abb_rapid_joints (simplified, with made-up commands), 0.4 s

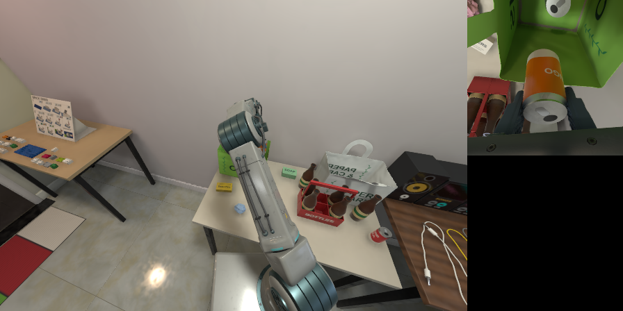R joints -31 51 -42 73 8 67 90, 670 -2 984, -2 -41 -91, 100 -4 -1, 44. Torso joints 513. Base. Head 1 44. Camera 6 152 1528, 72 1 -69, 2 -100 0
MoveAbsJ [-31.2,50.6,-42.4,72.6,8.1,67.5,89.7], v10, fine, tool0;
g_MoveTo 44.0;
Set_torso [512.6];
Set_base [0.0,0.0,0.0];
Set_head [0.9,43.9];

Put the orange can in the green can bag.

MoveAbsJ [-27.3,62.3,-40.7,67.1,13.5,65.9,99.9], v300, fine, tool0;
g_MoveTo 40.9;
